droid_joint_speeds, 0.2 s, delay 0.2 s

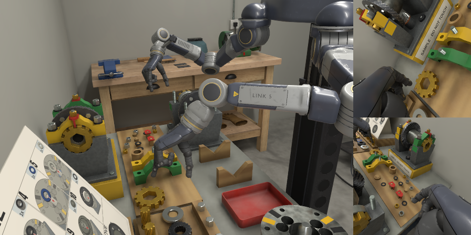R joints 67 60 -55 87 88 -90 -13, 478 -292 170, -19 32 -93, 86 51 0, 53, tips 15 1 125, 15 93 126, 6 43 74, -10 40 66, -21 39 60. L joints 54 77 -90 92 54 -58 17, 579 242 93, 9 21 -97, -92 40 0, 53, tips 15 0 124, 15 -93 127, 6 -44 75, -10 -40 66, -21 -39 60. Torso joints 591. Base. Camera 720 835 505, -25 -89 -39, -96 29 -5

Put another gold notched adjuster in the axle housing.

[-0.34, 0.17, -0.02, -0.38, -0.11, 0.09, -0.71, 0.45, 0.000, 0.000, 0.000, 0.000, 0.000, 0.000, 0.000, 0.000, 0.000, 0.000, 0.000, 0.000, 0.000, 0.000, 0.000, -0.32, -0.12, -0.04, -0.36, -0.09, 0.20, -0.15, 0.44, -0.002, 0.049, 0.001, 0.000, -0.024, -0.006, 0.003, 0.000, 0.009, -0.002, 0.000, 0.008, -0.001, 0.005, 0.002, 0.000, 0.000, 0.000, 0.00]
